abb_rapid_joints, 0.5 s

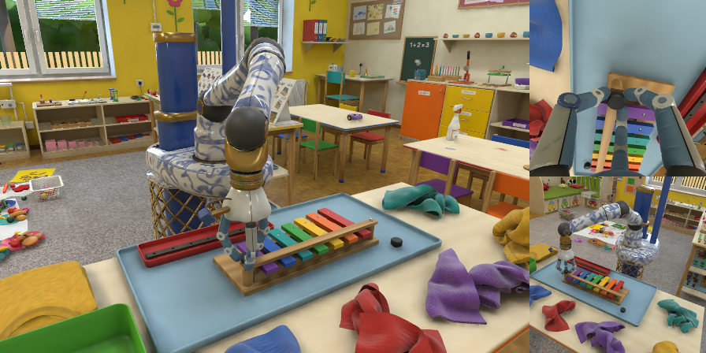R joints 5 59 -45 70 40 67 156, 564 -283 80, -1 -1 -100, -88 47 0, 24, tips 0 -21 147, 15 10 146, -13 16 146. Torso joints 464. Base. Camera 1041 -669 466, -70 63 -34, 67 74 1
MoveAbsJ [5.4,58.5,-45.1,70.4,40.4,67.0,156.3], vmax, fine, tool0;
g_MoveTo 24.3;
Set_thumb [0.0,-20.8,146.7];
Set_index [15.3,10.3,145.6];
Set_middle [-13.5,16.2,145.9];
Set_torso [463.6];
Set_base [0.0,0.0,0.0];

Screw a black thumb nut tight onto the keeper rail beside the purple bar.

MoveAbsJ [5.9,58.2,-44.3,69.3,39.4,67.5,152.9], vmax, fine, tool0;
g_MoveTo 28.3;
Set_thumb [0.0,-23.6,146.8];
Set_index [17.8,11.6,146.1];
Set_middle [-14.7,16.9,146.0];
Set_base [-0.1,-0.1,0.0];
